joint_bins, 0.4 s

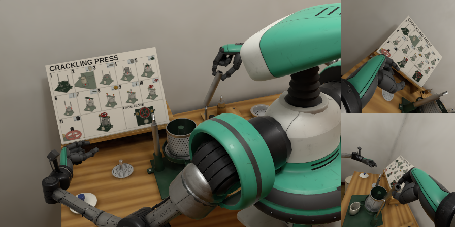R joints 39 62 -22 124 90 -51 7, 454 -115 369, 14 50 -86, 69 57 45, 7, tips 18 32 124, 15 62 125, 7 45 63, -10 43 56, -22 42 51. L joints 26 30 10 61 105 -65 -1, 589 329 193, 17 -97 -14, -98 -17 0, 24, tips 15 -20 124, 15 -73 126, 6 -44 74, -10 -40 66, -22 -39 59. Torso joints 309. Base. Camera -428 589 977, 72 -41 -56, -54 -84 -7

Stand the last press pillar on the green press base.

186 96 91 105 108 67 152 0 127 128 129 128 128 128 128 128 128 128 128 128 128 128 128 128 128 128 129 128 128 128 63 128 128 128 128 128 128 128 128 128 128 128 128 128 128 128 128 128 128 128
